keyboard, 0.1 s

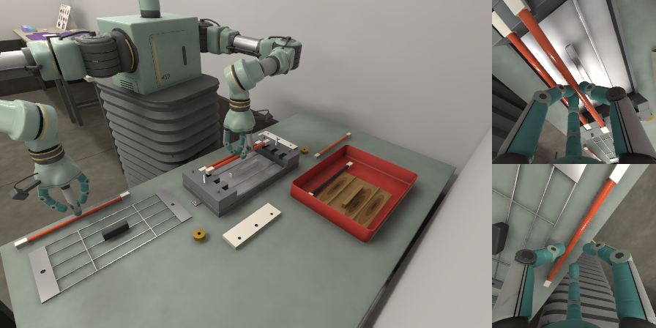R -430 481 473, 0 100 0, -70 0 72, 33, tips 0 -24 147, 21 12 146, -21 12 146. L -8 443 687, 0 100 -3, 69 -3 -73, 5, tips 0 17 147, 5 -5 146, -6 -4 144. Base. Camera 525, 2 58 82, 100 -3 0

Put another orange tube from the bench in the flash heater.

R> x1 L> f2 x3
